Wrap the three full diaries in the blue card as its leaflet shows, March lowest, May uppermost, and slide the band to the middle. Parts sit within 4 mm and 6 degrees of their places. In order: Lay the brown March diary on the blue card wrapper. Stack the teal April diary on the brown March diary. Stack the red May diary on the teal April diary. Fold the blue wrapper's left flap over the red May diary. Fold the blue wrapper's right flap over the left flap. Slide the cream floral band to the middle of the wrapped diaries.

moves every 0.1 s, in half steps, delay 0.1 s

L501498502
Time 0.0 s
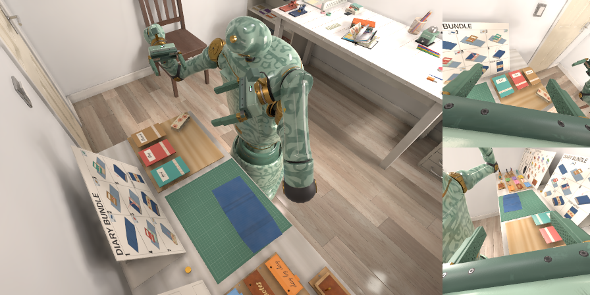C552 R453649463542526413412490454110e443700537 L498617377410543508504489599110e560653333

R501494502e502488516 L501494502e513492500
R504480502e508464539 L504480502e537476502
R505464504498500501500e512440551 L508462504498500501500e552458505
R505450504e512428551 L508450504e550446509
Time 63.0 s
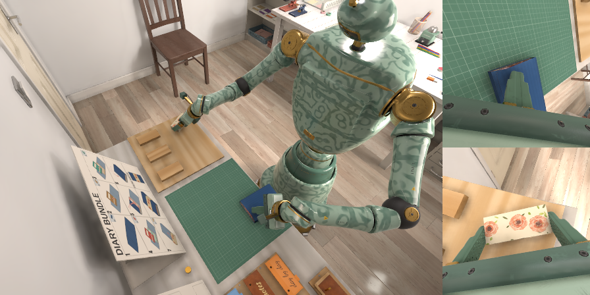C552 R454713454442576528543499590100e530690492 L534712342450578537497455589000e635668320

hold
hold
R500500500500500500490
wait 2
R505476498
R515458492500496500500
R542468472501488498500
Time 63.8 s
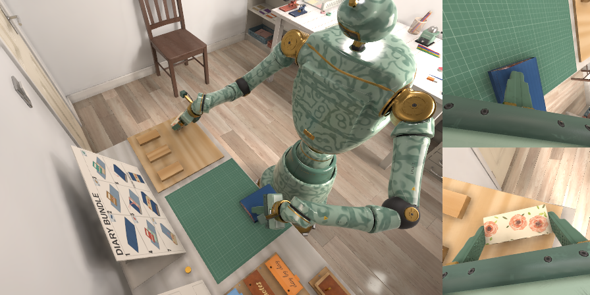C552 R456708453441576527541499591100e530690491 L534712342450578537497455589000e635668320

R568488452502482496500
R585500441502478496500
R589504438501478494500
R591506439501476494500
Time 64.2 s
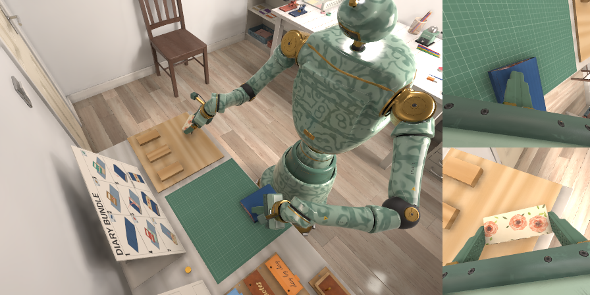C552 R473707441440578518526498596100e539696486 L534712342450578537497455589000e635668320

R592506438501476494500
R593506436501476494500
R594506437500476496500e544520471
R594506437500476496500e544516473
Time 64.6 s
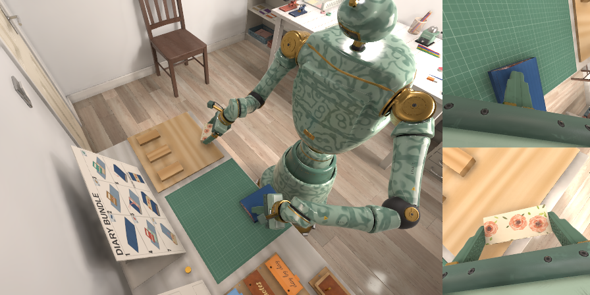C552 R493708428440580507508497600100e549702480 L534712342450578537497455589000e635668320

R592504438501474494500
R594504437501474494500
R593504438500476496500
R593504438500476496500
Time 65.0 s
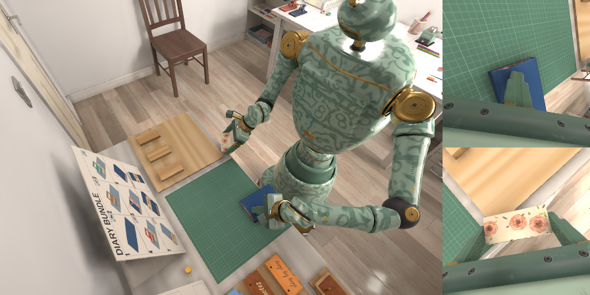C552 R514709414443582496489496599100e560705473 L534712342450578537497455589000e635668321

R594504437501476494500
R593504438501476494500
R592504438498474495500e543500470
R593504438498474495500
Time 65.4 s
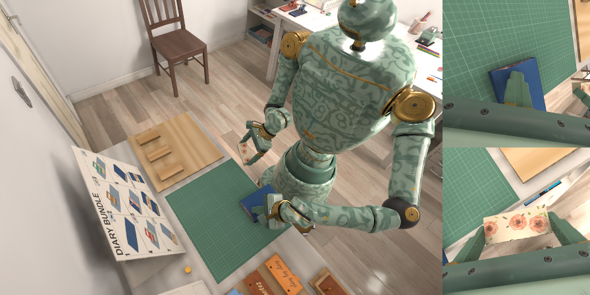C552 R535709400448584486470497595100e570705466 L534712342450578537497455589000e635668321

R593504438500476496500e527496469
R593504438500476496500e505492469
R591504439501476494500e487486464
R578504437499480493500e473480456
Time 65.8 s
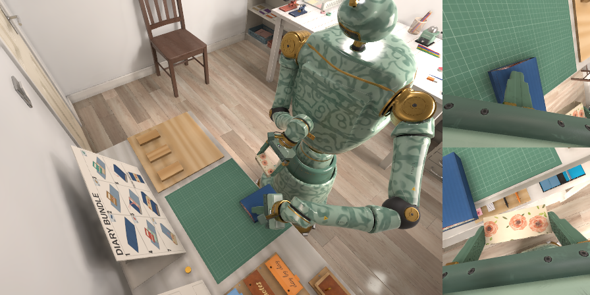C552 R556710387454586478453498588100e573703458 L534711342450578537497455589000e635668321

R562508433499484493500e468474449
R544510430501490494500e466468444
R529512432501494494500e463462442
R516510443501498494500e469464452
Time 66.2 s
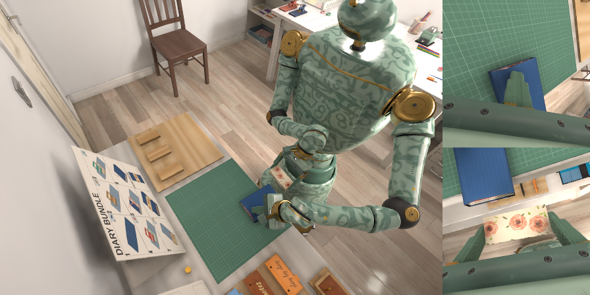C552 R567713372459587475446498584100e566697446 L534712342450578537497455589000e635668321

R507508456e481472463
R502502474
hold
hold
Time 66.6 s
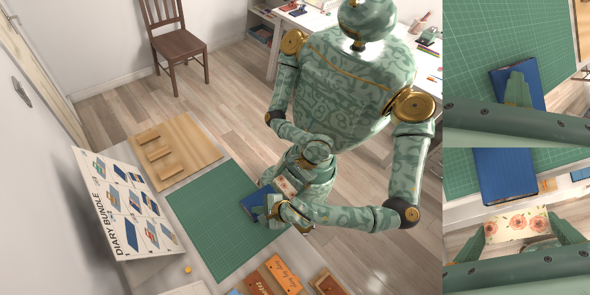C552 R568714366460588475445499584100e564693441 L534712342450578537497455589000e635668321

hold
R489500492
R479498484501500498500
R478498486
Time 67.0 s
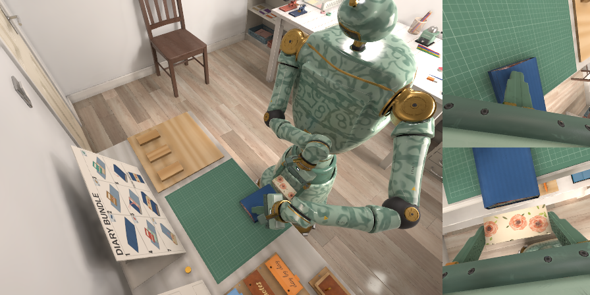C552 R565714364460589475446499584100e562691440 L534712342450578537497455589000e635668320

R483498489
R488500493
R491500495
R496506498499500502500
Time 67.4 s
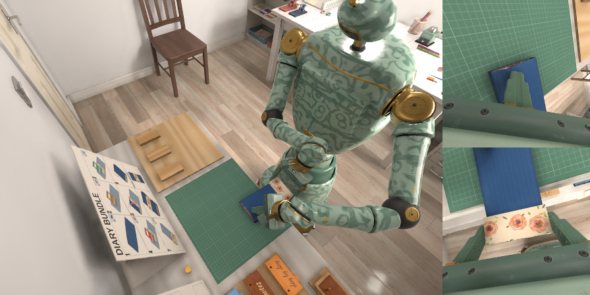C552 R563714362461589475445499584100e560690439 L534712342450578537497455589000e635668320

R498510499498500504500
R496508498497500505500
R495504497494500508500
R491504495493500510500
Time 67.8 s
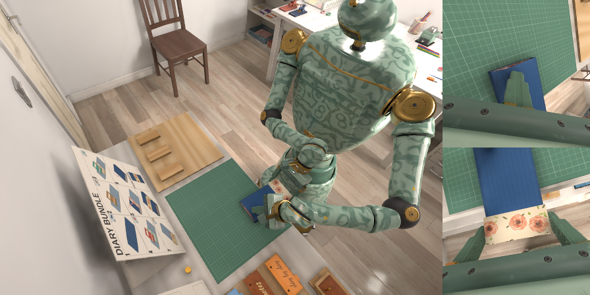C552 R562715362457586473446499584100e558690439 L534711342450578537497455589000e635668321

R489504494493498510500
R489502494493498510500
R489502494493500510500
R491500495493500510500
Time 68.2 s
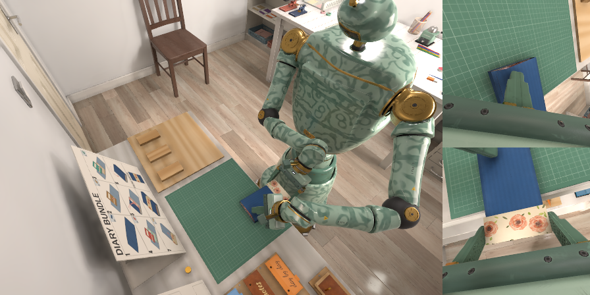C552 R560715360450581468445499584100e555689440 L534712342450578537497455589000e635668321

R492498494494500508500
R491494495497500505500
R491494495
R489494494
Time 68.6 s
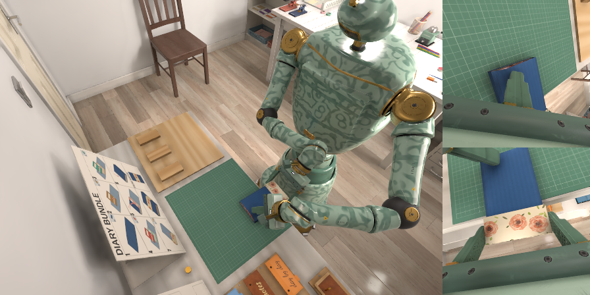C552 R558715359447578466445499584100e554688440 L534711342450578537496455589000e635668320

R491494495
hold
hold
hold
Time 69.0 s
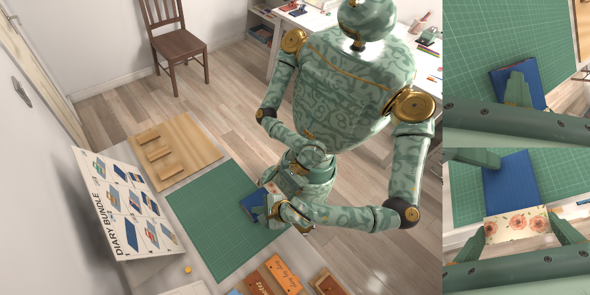C552 R557714359447578466445500584100e553688439 L534711342450578537497455589000e635668320

L497492496503498495500
L490480493509494491500
L476482485515490488500
L468492479521484482500
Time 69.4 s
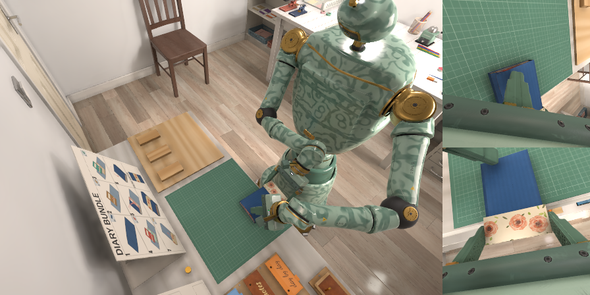C552 R557714359447578466445499584100e553688439 L531709340453578541490449586000e630666321

R498498499500498500500 L464496474523482478500
R495496497 L462498473525482479500
R488496493 L464504474525482479500
R481498488 L467510476523482478500
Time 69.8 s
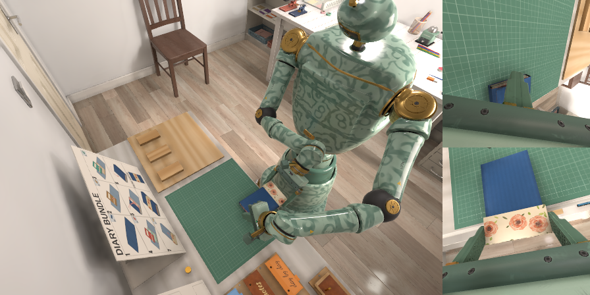C552 R556714358447578466445499583100e552687439 L523709334460577550469438572000e615662325

R476498485 L474524482516486482500
R473498483499500502500 L483534489509492487500
R474500484 L493524496504496493500
R476500485499500502500
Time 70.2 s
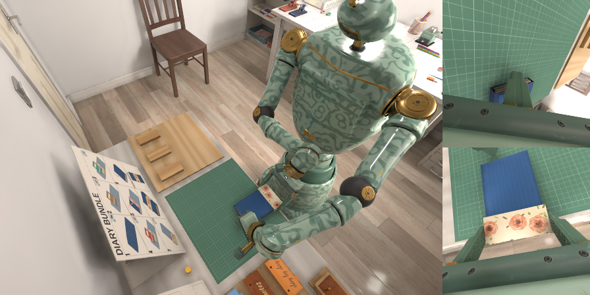C552 R550714354447578466445499583100e549684437 L519715332465576555458435563000e602659333

R481498488
R483498489
R478498486
R469498481
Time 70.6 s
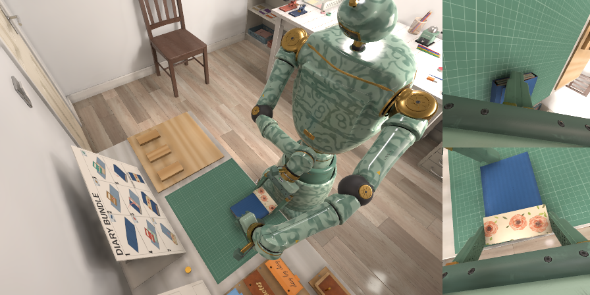C552 R545714351447577466445499583100e547681435 L519715332465576554458435564000e602659333

R465498477
R463496476
R466496478
R469496481
